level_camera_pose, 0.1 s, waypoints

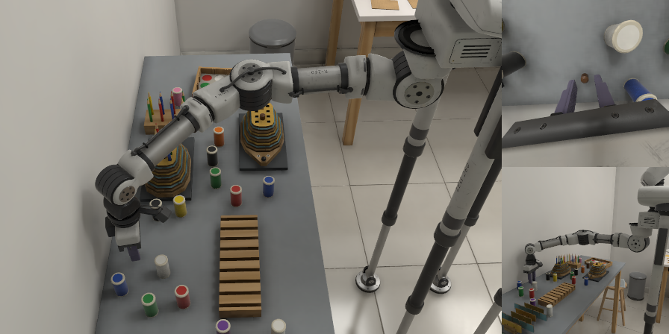R -268 998 697, 0 100 1, 20 1 -98, 32. Base. Camera 1032, 0 72 69, 100 0 0
R433749424500600501520501402032 B500500500

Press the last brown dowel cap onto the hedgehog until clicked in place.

R433754424499600501520501402011
